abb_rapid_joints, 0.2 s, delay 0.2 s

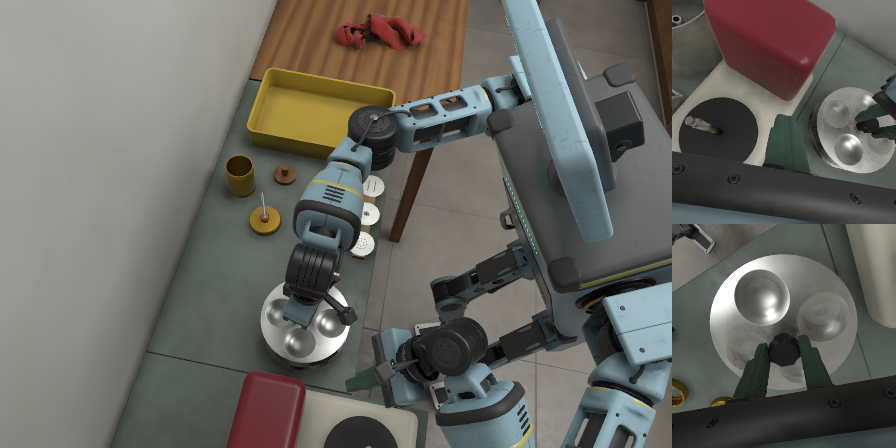R joints 114 -3 -84 62 -96 95 -81, 558 54 132, 2 -2 -100, 58 81 0, 31. L joints 100 53 -60 132 -124 96 68, 505 223 221, 64 -1 -77, -1 -100 1, 0. Torso joints 412. Base. Camera 627 397 1107, -14 -47 -87, -98 18 6
T_ROB_R: MoveAbsJ [114.3,-2.9,-83.6,61.5,-96.0,95.1,-80.6], vmax, fine, tool0;
T_ROB_R: g_MoveTo 31.4;
T_ROB_L: MoveAbsJ [100.0,52.8,-59.5,132.1,-124.5,96.4,67.9], vmax, fine, tool0;
T_ROB_L: g_MoveTo 0.0;
Set_torso [411.5];
Set_base [0.0,0.0,0.0];

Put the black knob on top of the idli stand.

T_ROB_R: MoveAbsJ [113.9,-2.8,-84.1,62.0,-96.6,94.7,-80.2], vmax, fine, tool0;
T_ROB_R: g_MoveTo 20.2;
Set_base [-0.1,0.0,0.0];
